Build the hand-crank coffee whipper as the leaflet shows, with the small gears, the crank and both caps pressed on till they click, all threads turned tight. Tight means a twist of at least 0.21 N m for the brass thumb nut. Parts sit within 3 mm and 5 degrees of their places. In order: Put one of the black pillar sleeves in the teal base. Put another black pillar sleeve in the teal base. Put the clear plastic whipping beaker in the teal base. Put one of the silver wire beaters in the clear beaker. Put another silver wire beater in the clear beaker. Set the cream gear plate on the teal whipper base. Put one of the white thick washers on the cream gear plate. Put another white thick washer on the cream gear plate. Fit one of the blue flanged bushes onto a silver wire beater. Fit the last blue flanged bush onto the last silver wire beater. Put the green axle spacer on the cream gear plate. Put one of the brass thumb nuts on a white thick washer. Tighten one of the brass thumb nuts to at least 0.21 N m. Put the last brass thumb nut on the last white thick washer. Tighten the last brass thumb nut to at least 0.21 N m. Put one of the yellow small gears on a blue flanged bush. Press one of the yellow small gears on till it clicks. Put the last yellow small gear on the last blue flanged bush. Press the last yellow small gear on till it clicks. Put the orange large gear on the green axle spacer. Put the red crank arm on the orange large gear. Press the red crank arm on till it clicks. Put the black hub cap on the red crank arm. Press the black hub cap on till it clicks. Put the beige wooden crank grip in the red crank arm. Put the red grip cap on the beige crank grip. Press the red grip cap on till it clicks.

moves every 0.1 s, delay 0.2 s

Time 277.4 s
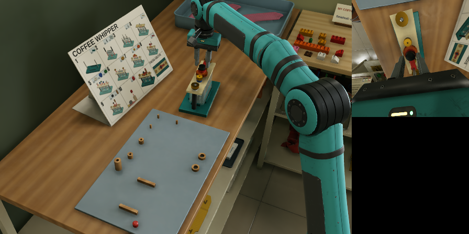C541 R526705556500600500406500533031

hold
R500499499500500500469
hold
hold
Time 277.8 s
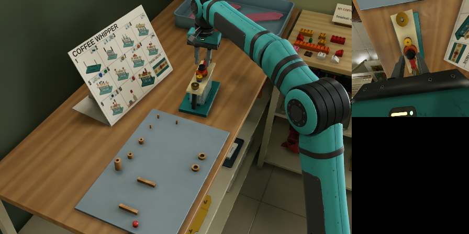C541 R526704556500600500406500533031

hold
hold
R501501499
R501505499
R501509499
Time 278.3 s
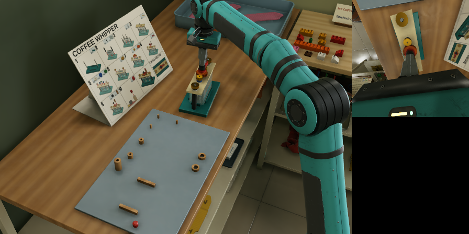C541 R526704556500600500406500533000

R501511498
R501516499
R501518499
R501518498
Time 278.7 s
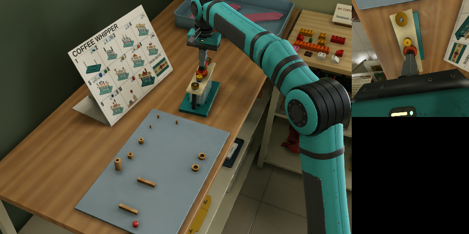C541 R526705556500600501406499533000

hold
R501513498
R501508498
R501504498
R501500498
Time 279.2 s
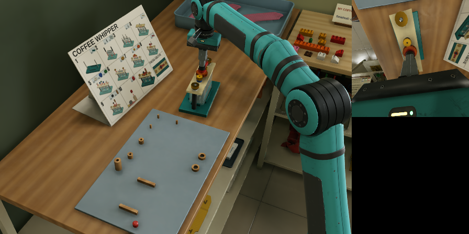C541 R526706556499600501406499533000

hold
hold
hold
R501485497500499500536
R498471494
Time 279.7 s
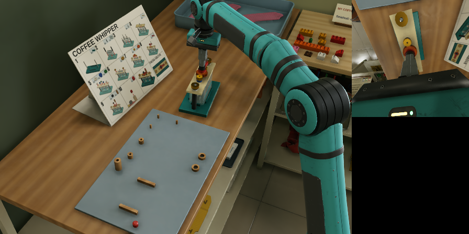C541 R526705556500600500406500533000

R489462481
R477468467
R467484454
R462498448
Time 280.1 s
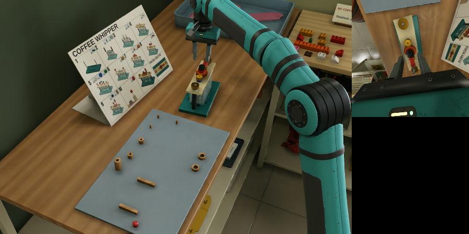C541 R524697553500600500405500533036

R461508447
R461511446
R461511446
R461511445
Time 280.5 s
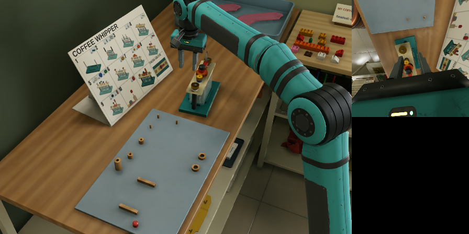C541 R510696536500600500405500533036

R461511446
R461511446
R461511446
R461511446
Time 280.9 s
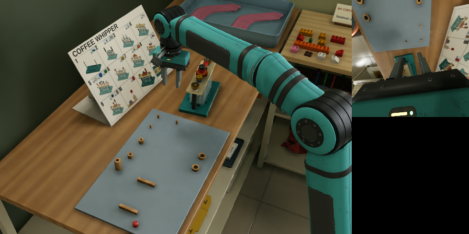C541 R496701517500600500405500533036

R461511446
R461511445
R461511446
R461512446
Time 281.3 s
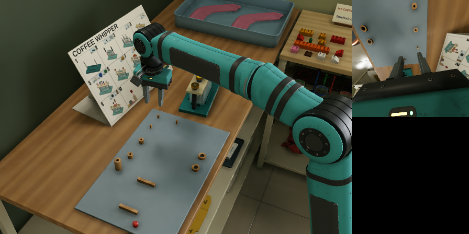C541 R482705499500600500405500533036

R461511446
R461512447
R464514450
R468519457
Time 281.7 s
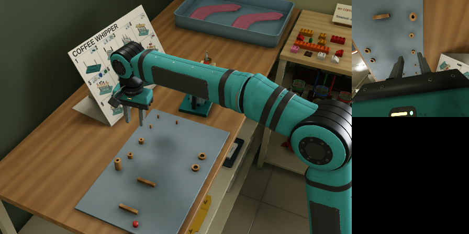C541 R467710480500600501405500533036

R477526467
R484532477
R492531487
R497525494
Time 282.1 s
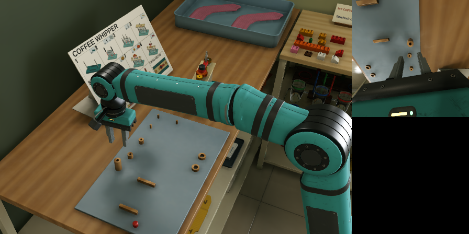C541 R456718466501600500405500532036

R500515498
hold
hold
hold
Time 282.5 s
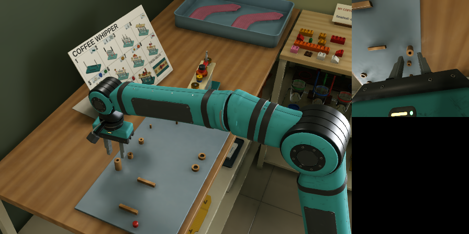C541 R455727464500600500405500532036

R501506499
R501515499
R501524499
R500526499
R501523499
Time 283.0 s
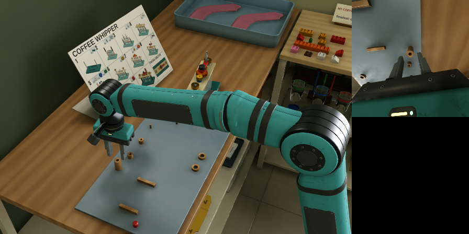C541 R455729464500600500405500532036

R501516499
R501508499
hold
hold
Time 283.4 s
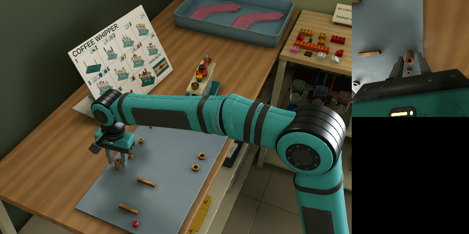C541 R455738464500600500405500532036

hold
R501498499500500500464
hold
hold
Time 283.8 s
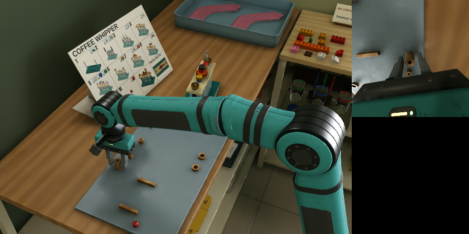C541 R455739464500600500405500532036

hold
hold
hold
R501484500
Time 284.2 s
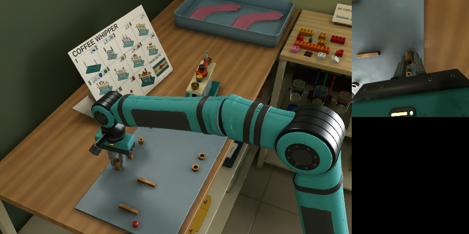C541 R455738464500600500405500532021

R503468502
R510454512
R518451523
R527457537
R533465545
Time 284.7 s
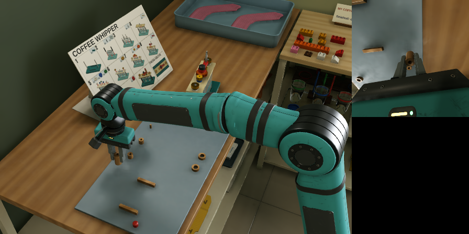C541 R456730465500600500405500532021

R536472550
R537476551
R537476551
R538476551
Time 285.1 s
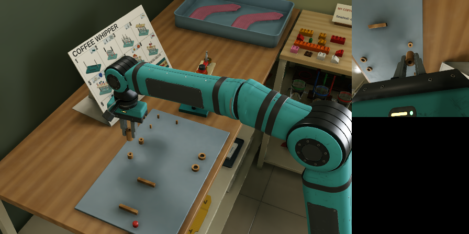C541 R466717480500600499405500532021

R538476551
R538476551
R537476551
R538475551
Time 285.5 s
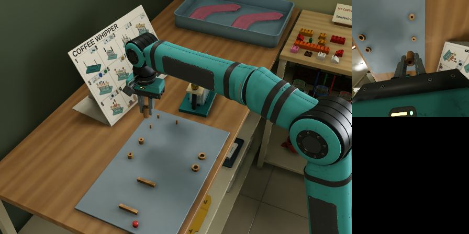C541 R479709498500600499405500532021

R537475551
R538476551
R537476551
R538476551
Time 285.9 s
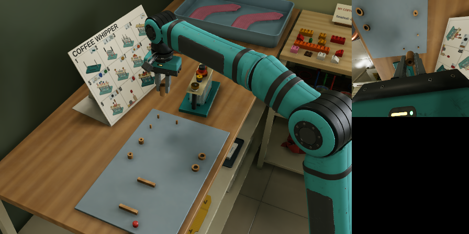C541 R492701516500600500405500532021

R537476551
R538476551
R538476551
R538476551
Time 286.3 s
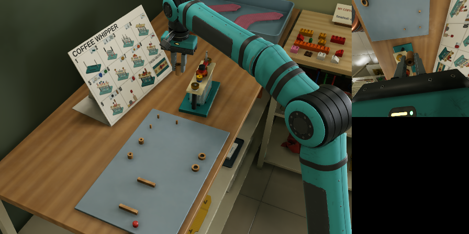C541 R505693534500600500405500532021

R537476551
R536477549
R532485543
R527494536
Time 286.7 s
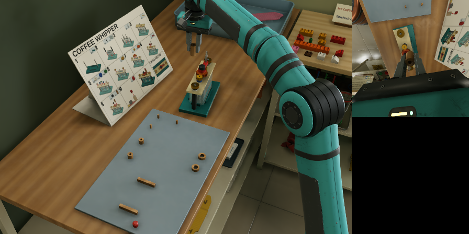C541 R518685553500600500405500532021

R520508525
R513518516
R508523508
R504521503
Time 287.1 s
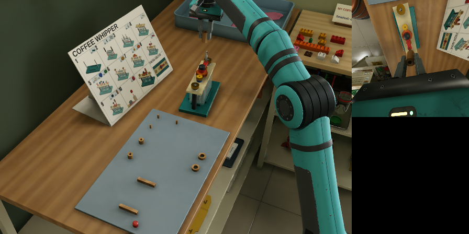C541 R528682567500600500405500532021

R502514500
hold
hold
hold
